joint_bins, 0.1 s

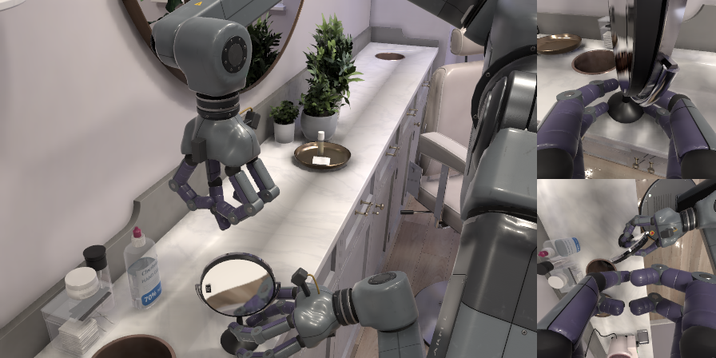R joints 116 7 -113 91 -63 72 83, 464 156 274, 0 0 -100, -99 15 0, 0, tips 0 0 176, 22 14 130, -22 13 130, -22 -13 130. L joints 6 48 -81 117 -54 -84 -161, 450 130 34, 90 20 -39, 21 -98 0, 18, tips 22 16 176, 22 -22 176, -22 -40 176, -22 39 176. Torso joints 800. Camera 132 757 706, 35 -81 -47, -92 -39 -1

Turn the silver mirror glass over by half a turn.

124 125 127 128 125 126 118 0 128 128 128 128 128 128 128 128 128 128 128 128 128 128 128 128 128 128 128 15 128 126 128 128 129 128 128 128 128 128 128 128 128
